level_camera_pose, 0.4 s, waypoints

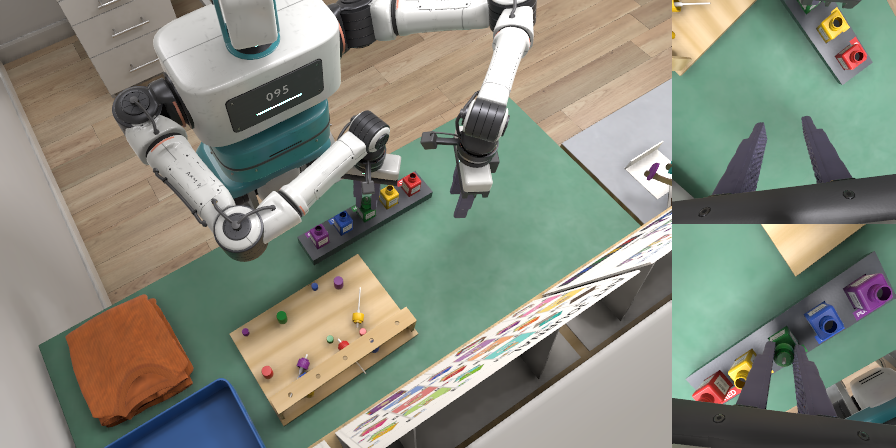R 37 1089 640, 0 100 0, -98 0 18, 23. L 220 983 575, 0 100 0, -3 0 100, 45. Base. Camera 1178, -3 88 47, 100 3 0
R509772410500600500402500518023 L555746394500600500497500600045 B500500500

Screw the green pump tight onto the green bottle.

R509772410500600500410500543038
